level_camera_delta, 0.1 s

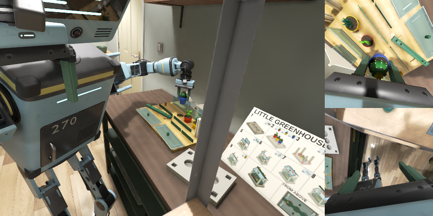R -189 134 251, 0 100 0, -50 0 -86, 110. L 164 436 1047, 0 100 0, -92 0 40, 51. Base. Camera 600, 3 44 90, 100 -7 0

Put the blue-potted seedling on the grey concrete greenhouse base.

R500500500 L506465460500488501497 B500500500
